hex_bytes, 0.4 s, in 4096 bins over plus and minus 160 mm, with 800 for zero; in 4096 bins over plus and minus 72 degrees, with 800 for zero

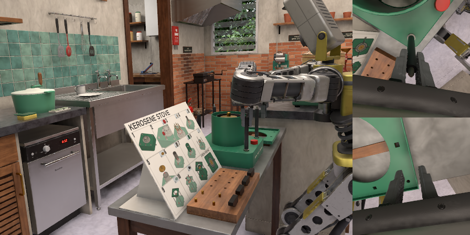R 468 340 1635, 0 100 0, 45 0 89, 26. L 265 270 1159, 0 100 0, 100 0 -8, 15. Base. Camera 1207, -1 20 98, 100 4 0

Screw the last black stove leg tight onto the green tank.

800800800800800800C338008008008007FF577BA5800800800
